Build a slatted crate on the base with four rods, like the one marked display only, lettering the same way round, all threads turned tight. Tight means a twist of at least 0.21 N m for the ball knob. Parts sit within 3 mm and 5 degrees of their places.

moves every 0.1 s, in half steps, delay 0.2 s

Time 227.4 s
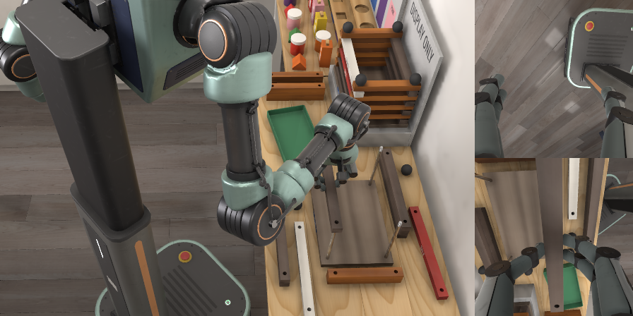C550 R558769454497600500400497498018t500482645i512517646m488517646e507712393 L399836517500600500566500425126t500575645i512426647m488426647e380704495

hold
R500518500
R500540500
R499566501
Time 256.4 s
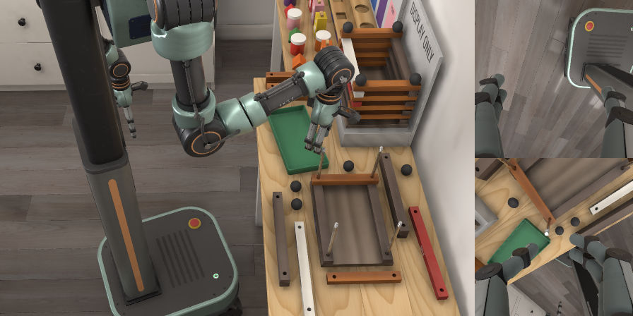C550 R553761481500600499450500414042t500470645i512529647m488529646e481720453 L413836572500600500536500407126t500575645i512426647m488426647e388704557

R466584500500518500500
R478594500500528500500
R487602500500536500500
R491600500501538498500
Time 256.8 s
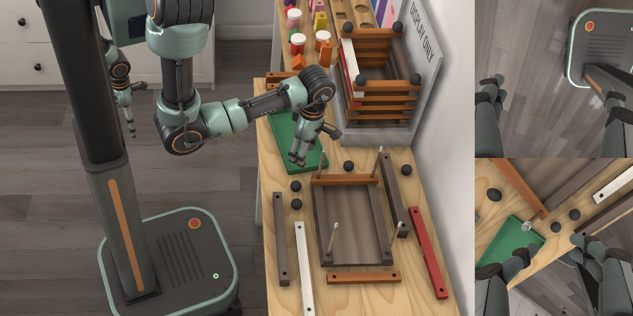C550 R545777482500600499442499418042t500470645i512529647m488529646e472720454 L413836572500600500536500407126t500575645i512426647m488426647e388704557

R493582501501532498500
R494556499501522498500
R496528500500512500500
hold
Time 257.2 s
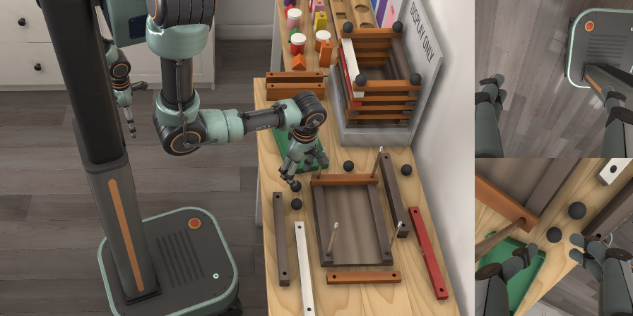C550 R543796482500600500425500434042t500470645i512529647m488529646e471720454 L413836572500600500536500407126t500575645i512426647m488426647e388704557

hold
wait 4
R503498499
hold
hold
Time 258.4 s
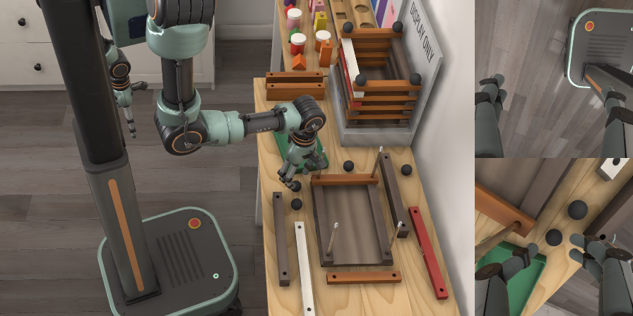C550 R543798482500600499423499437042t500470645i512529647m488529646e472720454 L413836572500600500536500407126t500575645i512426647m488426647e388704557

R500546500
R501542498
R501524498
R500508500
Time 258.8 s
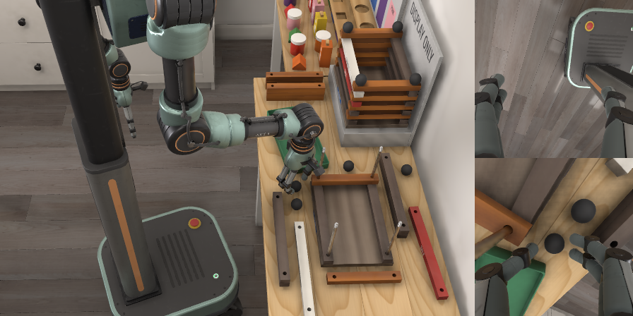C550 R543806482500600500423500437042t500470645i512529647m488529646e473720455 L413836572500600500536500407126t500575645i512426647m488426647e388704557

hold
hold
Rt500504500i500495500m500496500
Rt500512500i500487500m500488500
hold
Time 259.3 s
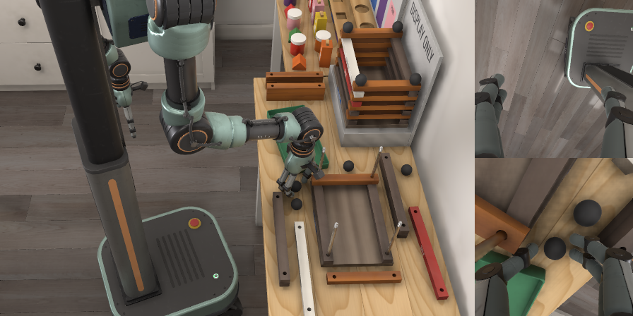C550 R543808482500600500423500437042t500470645i512529647m488529646e474720455 L413836572500600500536500407126t500575645i512426647m488426647e388704557

Rt500503499i500496499m500497499
Rt500513495i500490496m500490497
Rt500523489i500482492m500483493
Rt500528486i500478491m500478491
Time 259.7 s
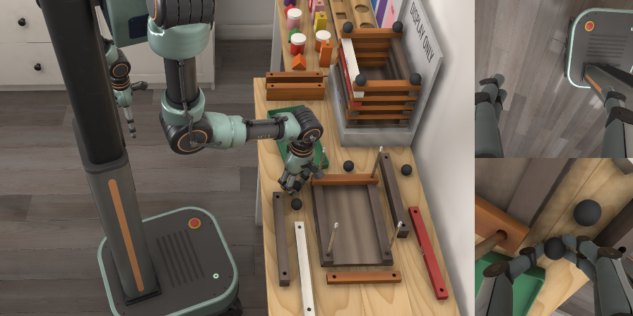C550 R543808482500600500423500437023t500479645i512519647m488520646e474720455 L413836572500600500536500407126t500575645i512426647m488426647e388704557

Rt500526487
R500494500m500478491
R500474500
R500450500
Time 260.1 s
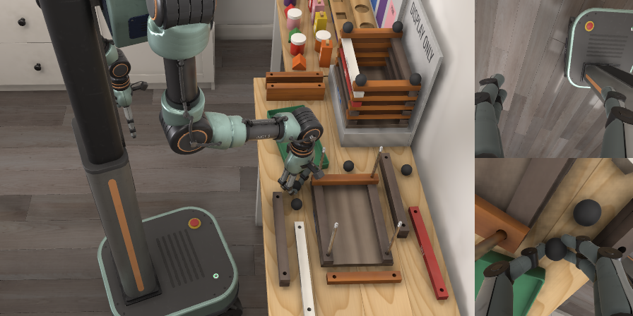C550 R543808482500600500423500437018t500483644i512517646m488518646e474720455 L413836572500600500536500407126t500575645i512426647m488426647e388704557

R500416500
R500390500
R498380499
R499382497
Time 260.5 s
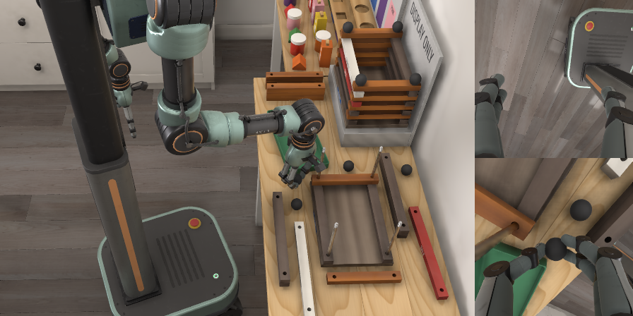C550 R543798482501600500423500437018t500483644i512517646m488518646e471720454 L413836572500600500536500407126t500575645i512426647m488426647e388704557

R502408492
R507432483
R513460462
R521482441
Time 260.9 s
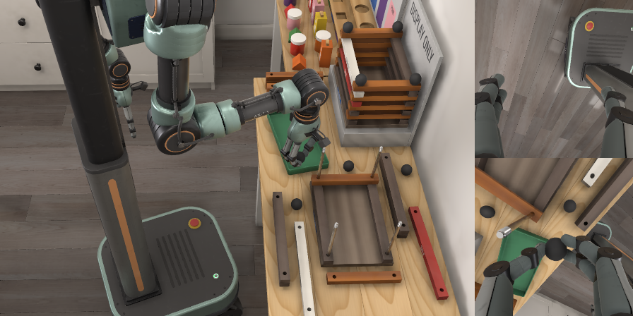C550 R543775482501600500422501437018t500483644i512517646m488518646e468719454 L413836572500600500536500407126t500575645i512426647m488426647e388704557

R539496416
R560498398
R570498392
R574500387
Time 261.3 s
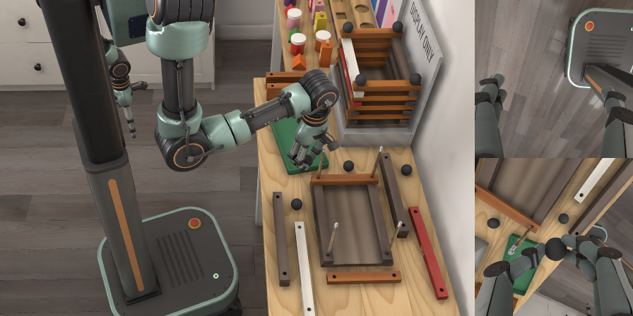C550 R548770470501600500423500437018t500483644i512517646m488518646e475719439 L413836572500600500536500407126t500575645i512426647m488426647e388704557

R575500390
R575498390
R575496390
R573498389
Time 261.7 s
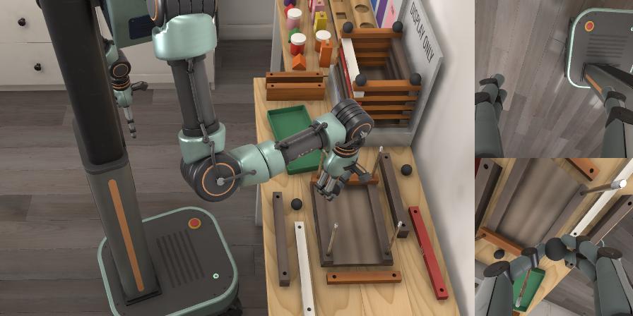C550 R562770448500600500422500437018t500483644i512517646m488518646e490709415 L413836572500600500536500407126t500575645i512426647m488426647e388704557

R570500392
R562506393
R541524395
R518542396
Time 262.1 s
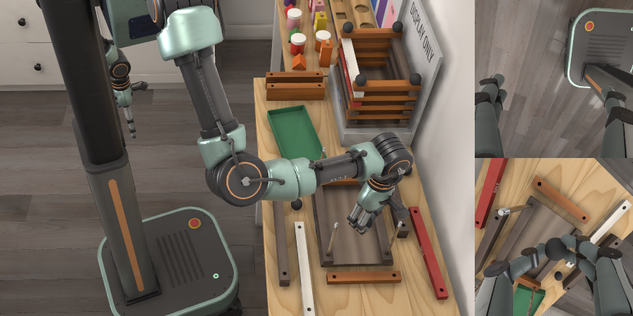C550 R578770425500600500422500437018t500483644i512517646m488518646e502699405 L413836572500600500536500407126t500575645i512426647m488426647e388704557

R482562414
R454578429
R436586442
R434584450t500525488m500477490
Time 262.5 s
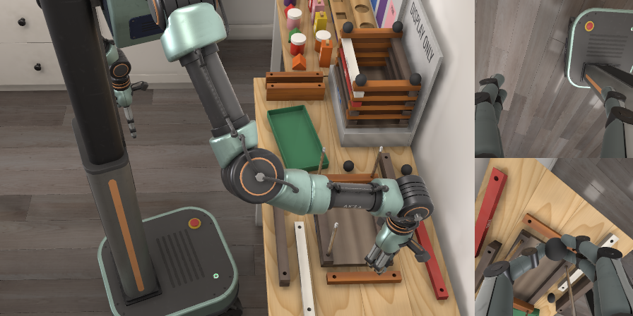C550 R583778404500600500422500437018t500483644i512517646m488518646e507696403 L413836572500600500536500407126t500575645i512426647m488426647e388704557

R449574464
R463568476
R485556490
R495548497
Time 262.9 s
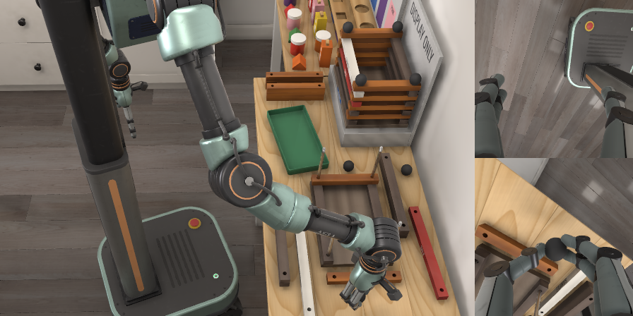C550 R570797392500600500422500437018t500483644i512517646m488518646e502699405 L413836572500600500536500407126t500575645i512426647m488426647e388704557

R501534503
R498522504
R499508502
hold
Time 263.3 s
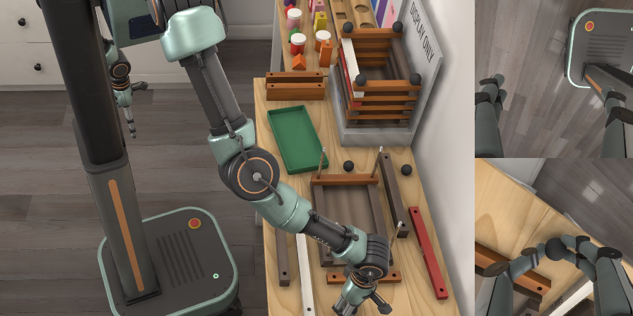C550 R568806392500600500422500437018t500483644i512517646m488518646e507701411 L413836572500600500536500407126t500575645i512426647m488426647e388704557

hold
R497498501
hold
hold
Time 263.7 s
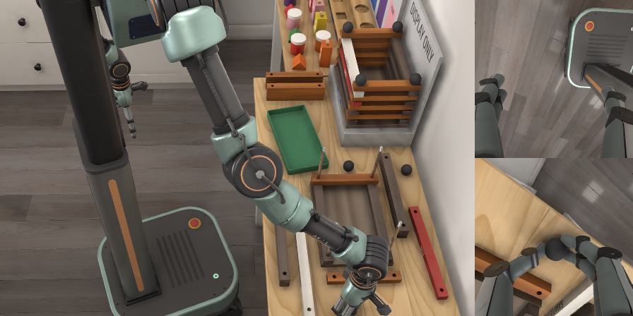C550 R568808392500600500423500437018t500483644i512517646m488518646e508702412 L413836572500600500536500407126t500575645i512426647m488426647e388704557

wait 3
Rt500513495i500489496m500488496
R499498502501500498500t500499500i500499500m500499500
Rt500499500i500501500m500501500
R497496501500500500500t500498500i500503500m500503500
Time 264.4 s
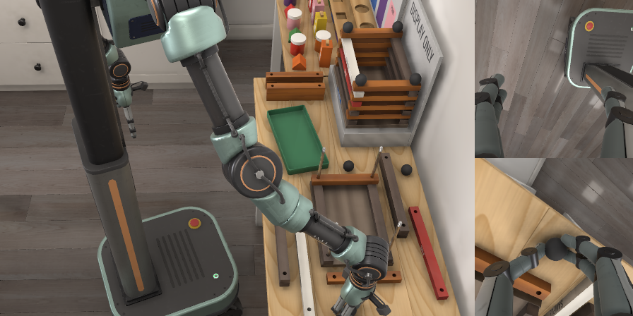C550 R568808392500600500423500437018t500482644i512517646m488518646e508702412 L413836572500600500536500407126t500575645i512426647m488426647e388704557

R499496502t500498500i500504500m500504500
Rt500492500i500509500m500508500
Rt500491500i500509500m500508500
Rt500493501
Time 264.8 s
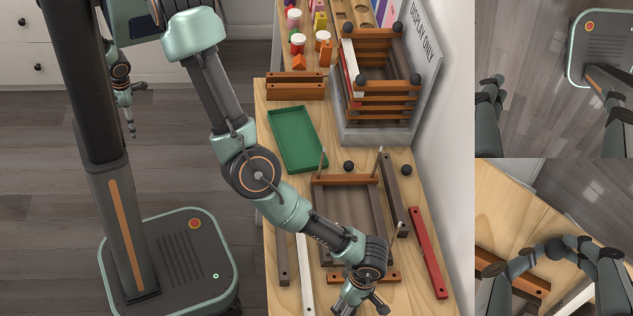C550 R568807392501600500423501437025t500479644i512520646m488521646e507702411 L413836572500600500536500407126t500575645i512426647m488426647e388704557

Rm500502500
R499494502
R501480503500498500500
R503462504499494502500
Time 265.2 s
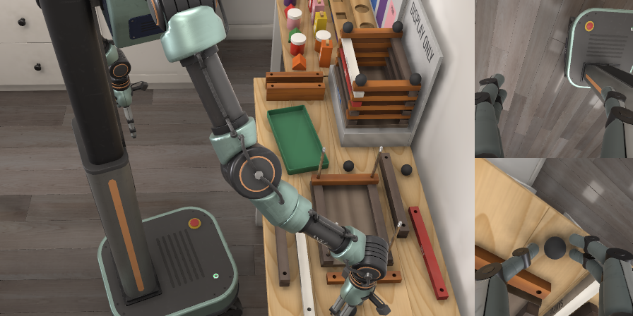C550 R568808392501600500423501437042t500470645i512529646m488529646e507702411 L413836572500600500536500407126t500575645i512426647m488426647e388704557

R510444512500482500500
R518430523500470500500
R528422537500454500500
R538416549500440500500
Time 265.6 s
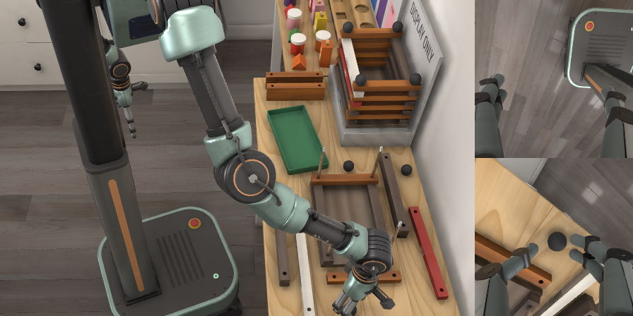C550 R570799393500600500428500430042t500470645i512529646m488529646e502699405 L413836572500600500536500407126t500575645i512426647m488426647e388704557

R543412556500432500500
R544414554500430500500
R541422551500436500500
R536432543500446500500
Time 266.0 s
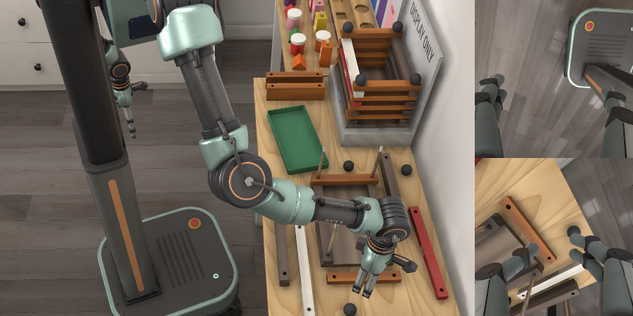C550 R576784402501600500458500409042t500470645i512529646m488529646e502696402 L413836572500600500536500407126t500575645i512426647m488426647e388704557

R525450531500460500500
R516464522502472501500
R508482511502486501500
R502492505
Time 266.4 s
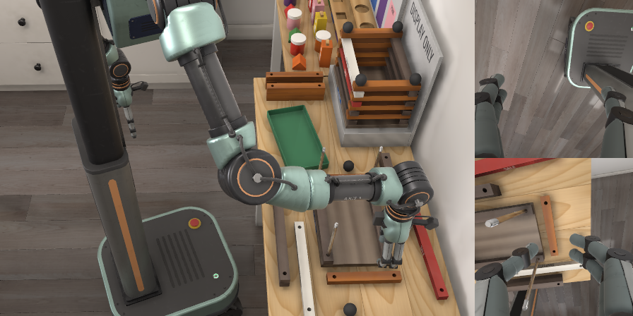C550 R584771410501600499496499400042t500470645i512529646m488529646e506695402 L413836572500600500536500407126t500575645i512426647m488426647e388704557

hold
hold
hold
R497506501e501510503 L499508502e500508500
R500520500e501524503 L499522502e500522500
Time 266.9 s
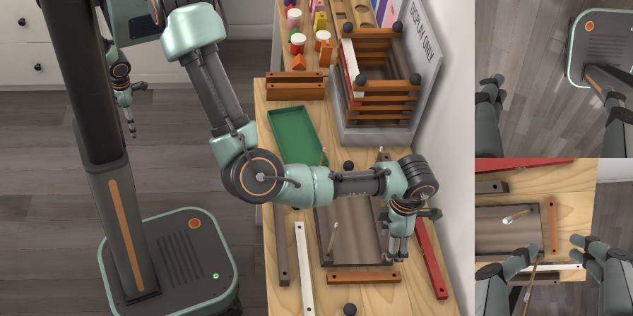C550 R585768412500600500502500400042t500470645i512529646m488529646e507694403 L413836572500600500536500407126t500575645i512426647m488426647e388704557

R499536502e501538503 L500538500e500538500
R499548502e500546504 L500548500e504546500
R497552501e499550506 L500552500e508550502
R500548500e500546504 L499550502e506548501
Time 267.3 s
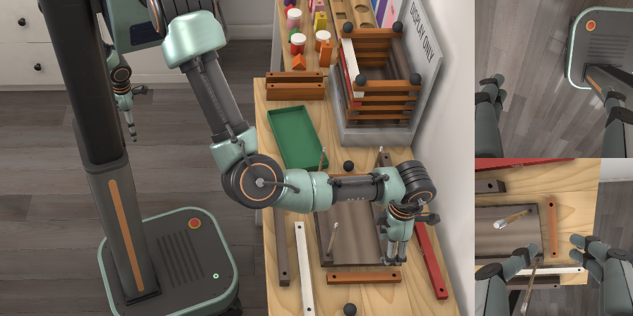C550 R585774412500600500502500400042t500470645i512529646m488529646e508699403 L413842572500600500536500407126t500575645i512426647m488426647e388708557

R500542500e501544503 L499546502e502544501
R499538502e500542500 L499540502e498540499
R497538501e500542500 L497540501e498542499
R497538501e500542500 L498540499e498540499
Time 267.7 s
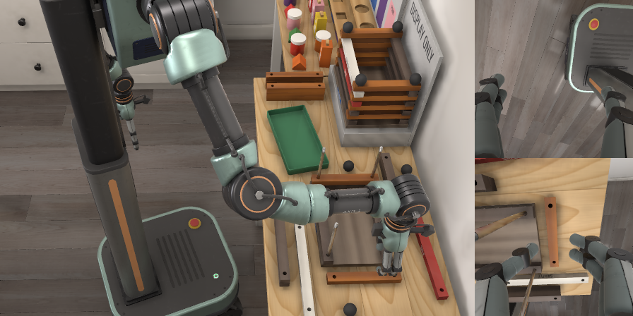C550 R585784412500600500502500400042t500470645i512529646m488529646e508708404 L413852572500600500536500407126t500575645i512426647m488426647e390718558

R497540501e500544500 L500542500e500542500
R499538502e500542500 L500538500e496540500
R499528502e501538494 L499528502e488534498
Re501520494 L497514501e488518498
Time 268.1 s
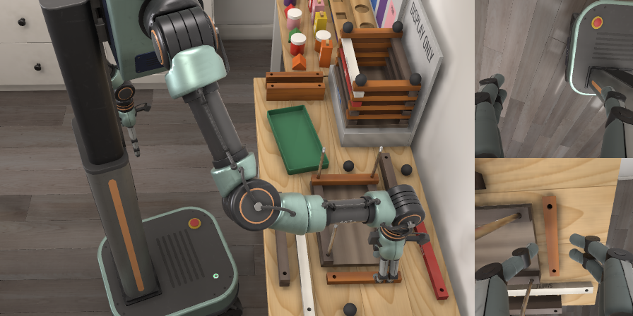C550 R585794412500600500502500400042t500470645i512529646m488529646e507719403 L413862572500600500536500407126t500575645i512426647m488426647e389729558

R498500499
hold
hold
hold
